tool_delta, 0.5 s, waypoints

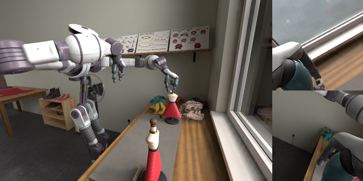R -141 138 903, -17 98 7, 42 0 91, 31, tips 22 22 154, 21 94 155, 9 54 92. L 271 249 972, -9 98 -16, -87 0 50, 8, tips 22 -36 153, 24 -74 155, 9 -56 79. Base. Camera 1378, -1 25 97, 100 4 0

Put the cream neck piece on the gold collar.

R500500500500500500501t500500500i500500500m500500500 L441499467503499487492t501491498i501507498m500500499 B500500500
